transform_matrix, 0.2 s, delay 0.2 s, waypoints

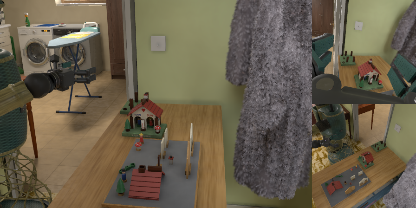R 577 -265 1158, 47 88 1, 88 -47 -10, 112. Camera 901 -1570 1469, -3 94 -33, 100 2 -2
matrix: 0.081 0.878 0.472 0.577 -0.055 -0.468 0.882 -0.265 0.995 -0.097 0.011 1.158; gripper: 0.112

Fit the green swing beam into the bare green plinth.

matrix: 0.004 0.847 0.531 0.609 -0.131 -0.526 0.840 -0.279 0.991 -0.073 0.109 1.177
